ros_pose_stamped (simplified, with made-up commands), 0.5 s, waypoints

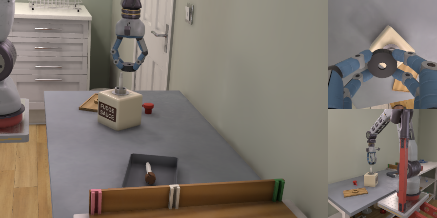R 726 -29 218, 1 0 -100, -96 28 -1, 30, tips 19 -23 146, 18 23 146, -18 23 146, -18 -24 146. Camera 424 -1521 600, 26 91 -33, 96 -25 7
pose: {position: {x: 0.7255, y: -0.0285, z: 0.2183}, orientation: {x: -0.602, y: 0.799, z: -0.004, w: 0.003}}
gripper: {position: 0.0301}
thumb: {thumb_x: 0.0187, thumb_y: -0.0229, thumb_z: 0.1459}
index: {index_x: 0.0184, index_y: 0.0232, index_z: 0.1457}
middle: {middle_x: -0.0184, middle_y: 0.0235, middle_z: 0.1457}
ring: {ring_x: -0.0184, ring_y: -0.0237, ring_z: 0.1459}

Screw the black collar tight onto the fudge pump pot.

pose: {position: {x: 0.7123, y: 0.0212, z: 0.2169}, orientation: {x: -0.633, y: 0.774, z: -0.001, w: 0.001}}
gripper: {position: 0.0152}
thumb: {thumb_x: 0.0184, thumb_y: -0.0139, thumb_z: 0.1433}
index: {index_x: 0.0184, index_y: 0.0088, index_z: 0.1413}
middle: {middle_x: -0.0184, middle_y: 0.0090, middle_z: 0.1414}
ring: {ring_x: -0.0184, ring_y: -0.0086, ring_z: 0.1415}
